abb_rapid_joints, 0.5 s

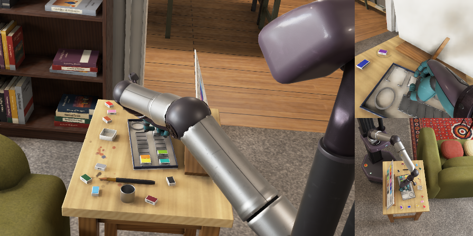R joints -17 64 -23 47 -22 73 130, 738 -43 18, 33 -12 -94, -33 -94 0, 11, tips 18 28 107, 17 65 108, 7 44 74, -10 40 66, -21 39 59. Torso joints 545. Base. Camera -326 554 818, 72 -45 -52, -48 -87 9
MoveAbsJ [-17.3,63.7,-23.0,47.2,-21.9,73.2,129.6], vmax, fine, tool0;
g_MoveTo 11.1;
Set_thumb [17.5,28.3,106.6];
Set_index [17.5,65.1,107.9];
Set_middle [6.5,43.7,74.0];
Set_ring [-10.0,40.2,65.6];
Set_little [-21.0,38.5,59.2];
Set_torso [545.3];
Set_base [0.0,0.0,0.0];

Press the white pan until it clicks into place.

MoveAbsJ [-17.3,65.4,-23.0,47.0,-21.7,72.3,130.6], vmax, fine, tool0;
g_MoveTo 5.7;
Set_thumb [17.6,31.4,106.8];
Set_index [18.3,61.0,107.9];
Set_middle [6.5,43.9,74.7];
Set_ring [-10.1,40.3,66.2];
Set_little [-20.6,38.7,59.7];
